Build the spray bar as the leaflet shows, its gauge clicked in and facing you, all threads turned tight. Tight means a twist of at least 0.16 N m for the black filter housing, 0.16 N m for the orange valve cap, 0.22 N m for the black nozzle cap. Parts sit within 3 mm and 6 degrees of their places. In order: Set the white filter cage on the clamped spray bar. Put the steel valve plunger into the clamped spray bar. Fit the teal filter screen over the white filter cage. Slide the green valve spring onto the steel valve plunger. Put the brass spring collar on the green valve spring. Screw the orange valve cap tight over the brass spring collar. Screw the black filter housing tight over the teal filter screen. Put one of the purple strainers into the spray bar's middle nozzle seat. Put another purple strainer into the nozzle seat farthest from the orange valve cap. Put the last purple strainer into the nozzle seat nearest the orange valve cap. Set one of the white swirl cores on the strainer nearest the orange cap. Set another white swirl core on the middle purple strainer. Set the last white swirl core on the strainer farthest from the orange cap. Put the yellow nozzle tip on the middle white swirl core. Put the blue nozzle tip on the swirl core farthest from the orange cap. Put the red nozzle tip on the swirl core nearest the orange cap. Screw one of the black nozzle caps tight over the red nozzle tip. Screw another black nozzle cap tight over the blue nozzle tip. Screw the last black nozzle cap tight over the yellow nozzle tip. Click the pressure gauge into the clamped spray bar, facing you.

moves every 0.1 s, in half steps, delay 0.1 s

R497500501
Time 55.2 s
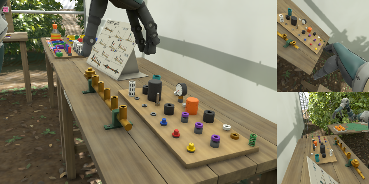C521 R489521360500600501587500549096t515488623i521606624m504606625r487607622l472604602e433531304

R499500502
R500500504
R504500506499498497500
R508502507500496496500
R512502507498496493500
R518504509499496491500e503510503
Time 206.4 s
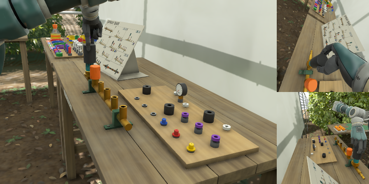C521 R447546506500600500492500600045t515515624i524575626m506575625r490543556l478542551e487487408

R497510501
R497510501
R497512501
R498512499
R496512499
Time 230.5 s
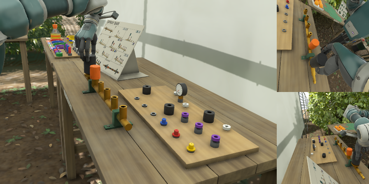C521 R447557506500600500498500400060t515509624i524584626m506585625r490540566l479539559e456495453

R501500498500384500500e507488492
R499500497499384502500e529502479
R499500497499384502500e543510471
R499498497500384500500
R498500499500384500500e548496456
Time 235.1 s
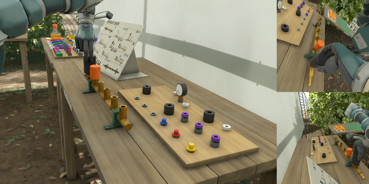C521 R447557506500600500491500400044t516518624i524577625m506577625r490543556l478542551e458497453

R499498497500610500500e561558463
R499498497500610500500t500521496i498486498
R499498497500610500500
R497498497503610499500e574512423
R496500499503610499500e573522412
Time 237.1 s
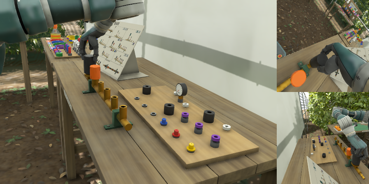C521 R447557506500600500420500560045t513515625i524576626m506576625r490543556l478542551e488499415

R497500501500498500500t500499500i500501500m500501500
R498500499500496500500t500499500i500502500m500502500
R498500499500490500500t500498500i500503500m500503500
R497500501501452498500t500494500i500507500m500507500r500499502l500499501
R497500501501410498500t501495500r501496504l501498505
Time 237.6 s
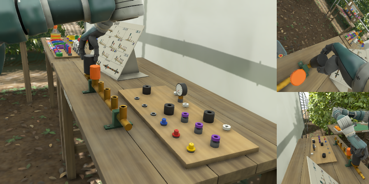C521 R448557505500600500412500548054t513512625i524580626m506581625r490543556l478542551e487501417

R497500503497388501500t502497500r500499505l500499503
R497498503497384501500t502500500m501501500r500499503l501498503
R496498500498382499500r500501504l501498503
R496498499500382500500
R498498499498382499500r500501503
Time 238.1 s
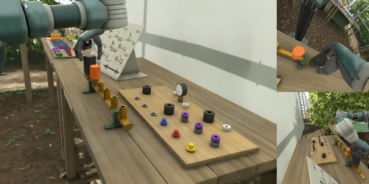C521 R447557506500600501413500451060t515509625i524584626m507584625r490541563l479538557e473508441

R498498499498382499500r500500502l500500501e421472573
R498498499498382499500l500500501e418434559
R498496499499382497500r500499501e427424541
R501496498499384497500r500499501l500501501
R501498496498384499500
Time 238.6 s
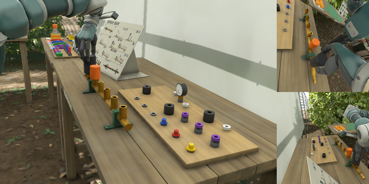C521 R447557506500600501499501400060t515509625i524584626m507584625r490541565l478538559e456495453

R501502496497384501500e507490492
R499500497497384501500e529504481
R498500499499384502500e541506470
R498498499500384500500
R497500497500384500500e552498453
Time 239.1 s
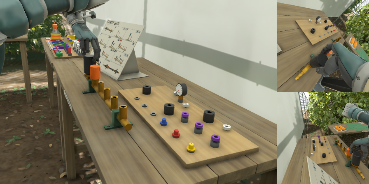C521 R447557506500600500591500458060t515509625i524584626m507584625r490540566l478539559e462493447

R499498497500384500500
R499502497499384502500e567520435
R499500497500384500500e570532426
R496502499499384502500e571540418
R498500499499384502500e566534409
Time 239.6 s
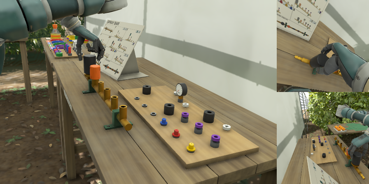C521 R447557506500600500587500548060t515509625i524584626m507584625r490540566l478539559e479497431

R496500499499384502500
R498500499500384500500
R498502499500392500500
R498502499499400502500e517486442
R499500502501426503500e506466462
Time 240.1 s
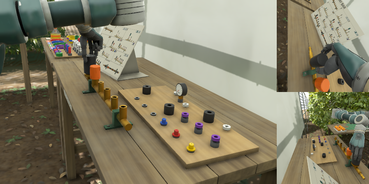C521 R447557505501600499508501600060t515509625i524584626m507584625r490540566l478539559e490501411

R500496504503464503500
hold
hold
hold
Rt500504500i499496500m500495500
R496500500498502499500
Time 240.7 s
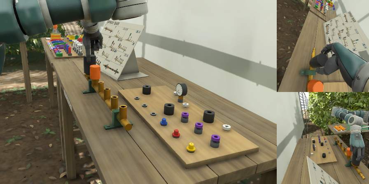C521 R448557506500600501492499600058t515510625i524583626m507583625r490540566l478539559e490498409

R496500500498504499500t500504500i500495500m500495500
R497500501t500504500i500495500m500495500
R497500501500502500500t500504500i500495500m500495500
R497500501500502500500t500504500i500494500m499500500
R498500499500502500500t500505499i500497499m500497499
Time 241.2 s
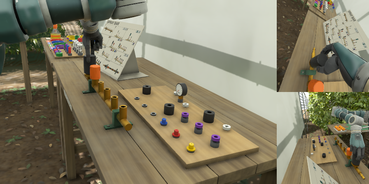C521 R447557506500600500494500600048t515514625i524577626m507578626r490540566l478539559e490498409

R498500499500506500500t501517497i499492498m500491497r500500498l501500498
R498500499500528500500t502528493i498486497m500485496r500500497
R498498499501550498500t503531492i498484497m499484496r500500497l501501497
R497498501501562498500t504531492i498482497m499483496r500500497
R499498502501564498500m499482495r500500497l500500498
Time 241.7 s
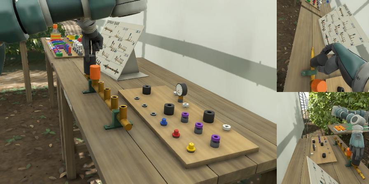C521 R447557506500600500523500597044t512517624i524576625m506577625r490540562l479540556e488495413

R500498500500564500500t507531492r500500497l500500498e476476542
R498500499500476500500r500500497l500500498e507508486
hold
R499500497502472501500t507532491i497484496m501485495r500501498l500501498
Rt500532491i497482496m501486496r500501498l500501498
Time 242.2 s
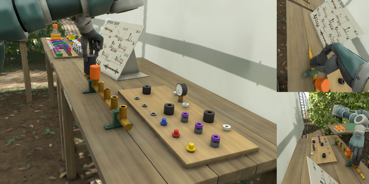C521 R448557506500600501524499597043t519517625i525576626m505575625r490540559l479540553e488495413

hold
R494500500500506500500t499531491r499501499l500501499
R494500500500518500500
R496500500500520500500
R496500500500512500500t501531491m501485495r500501499
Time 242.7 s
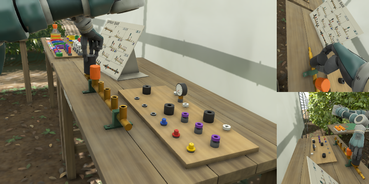C521 R447557506500600500532500595043t516517624i524576626m505576625r490542557l478542551e487494414

hold
hold
R497500501500510500500
R498500499500518500500
hold
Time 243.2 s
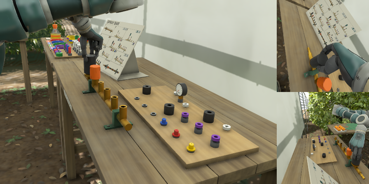C521 R447557506500600501538500592044t513517624i524576626m506576625r490542556l478542551e486494416

R498500499
R498500499500502500500t507531492r500501500
hold
hold
R498500499498506499500t508531492
R498500499498510499500
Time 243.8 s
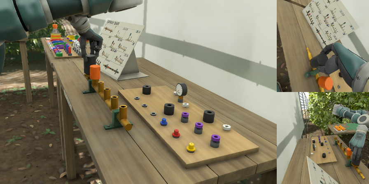C521 R447557506500600501543500591044t512517624i524576626m506576625r490543556l478542551e486494416

hold
R498500499500504500500t510531492
hold
hold
R498498499t505516497i498491498m500492498
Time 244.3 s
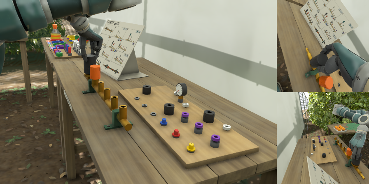C521 R447557506500600500545500589044t512517624i525576626m506576625r490543556l478542551e486493417

Rt499500500i500499500m500500501
Rt499499500i500501500m500501500
Rt500499500i500501500m500501500
R496498499t500499500i500502500m500502500
R497494501t500498500i500502500m500502500
R497482501t501493500i499508500m500508500r500498503l501498502
R498468499t502493500i499507500m500507499r500497504l500499503
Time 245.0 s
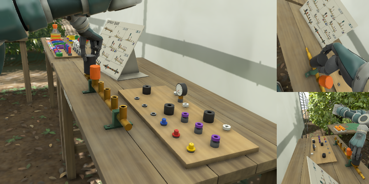C521 R447556506500600500546500589051t512514624i525580626m507580626r490543556l478542551e485492417

R502450494t502496500i499504499m500503499r500498507l500498506
R511444489t502499500
R524468477r500500504l500500503
R534500466r500500502l501500502
R533514468r500500502
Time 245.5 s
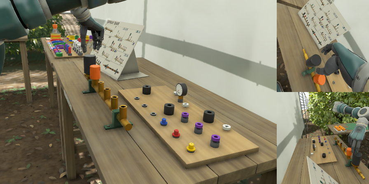C521 R451547502500600500546500589062t514508624i524585625m507585625r490540564l478540558e487489409

R524512477498500499500
R508506490l500500501
hold
hold
hold
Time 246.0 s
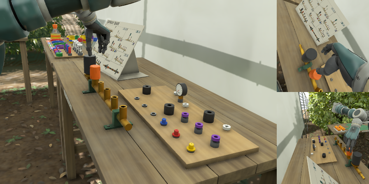C521 R456549498500600500546500589062t515508624i524585625m507585625r490540566l478539559e489490406

R498500499
Rt500498500i499503501m499495499
Rt500492501i496510501m498479490
Rt501485500i494516500m499466472
Rt501483499i493515498m501468458
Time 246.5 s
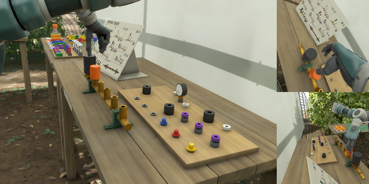C521 R456549498500600500546500589066t515497625i519600626m504554604r490540566l478539560e489490406

Rt500488498i495509498m503482467
hold
Rm500498493
Rm500500494
R498500499500502500500t500502501i500497501
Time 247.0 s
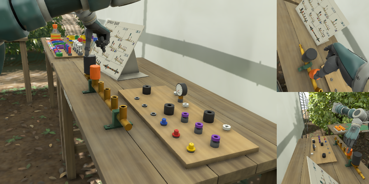C521 R456549498500600500546500589071t515488623i515604624m506543576r490540566l478539560e489490406

R511500487500510500500t500508501i500492501
R530500471500520500500t500512501i500488501
R550500451500524500500t500513501i500491500
R566500437500524500500i500495499
R576502428500524500500i500493499
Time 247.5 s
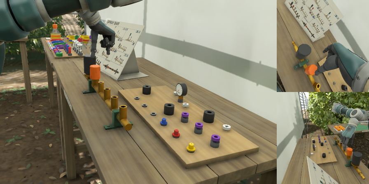C521 R466549489500600500559500581048t515503626i515590626m506544574r490540566l478539560e491490396

R581502426500524500500t500503498i500491499
R582504424498524499500t500508499i500490499e501508411
R582506424498524499500t500510500i500495500e496508413
R580508423498524499500t500511500i500495500
R580510423498524499500t500504500i500496500
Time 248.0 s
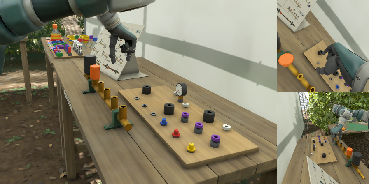C521 R488550470499600500575501566032t515514624i515578625m506544574r490540566l478539560e491493373

R582512424498524499500t500502500
R582514424501524498500t500503500
R582516424501524498500t500506499i500494499
R580516423500524500500t500501500i500499500e481516437
R581520426498524499500t500506500i500495500
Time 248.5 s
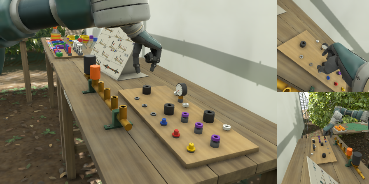C521 R511554450499600500587501548024t515519624i515572625m506544574r490540566l478539560e488499354

R581522426499524497500t500499501i500502501
R579530427498524499500t500499500
R576536428500524500500i500503500
R573548431501524498500
R564558436499524497500
